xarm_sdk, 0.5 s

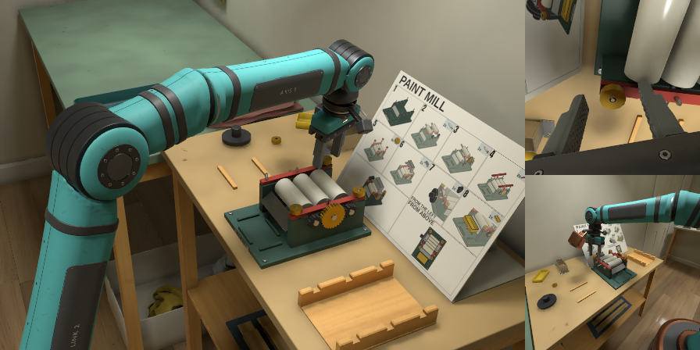R 697 395 111, -8 13 -99, -83 -56 0, 53. Camera 280 -737 844, 20 81 -55, 97 -23 1
arm.set_servo_cartesian([696.6, 394.6, 111.1, -179.7, 8.6, -55.8])
arm.set_gripper_position(411)

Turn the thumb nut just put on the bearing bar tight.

arm.set_servo_cartesian([697.1, 395.1, 111.7, -179.9, 8.9, -14.5])
arm.set_gripper_position(34)
